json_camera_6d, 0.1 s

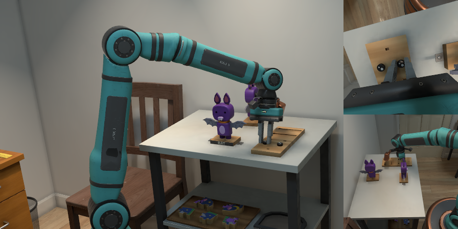R 343 95 1712, -3 100 9, -84 -8 54, 20. Camera 642, -10 -95 -28
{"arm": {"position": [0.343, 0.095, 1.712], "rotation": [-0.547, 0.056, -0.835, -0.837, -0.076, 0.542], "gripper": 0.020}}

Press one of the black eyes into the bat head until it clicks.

{"arm": {"position": [0.343, 0.090, 1.710], "rotation": [-0.547, 0.057, -0.835, -0.837, -0.076, 0.543], "gripper": 0.000}}
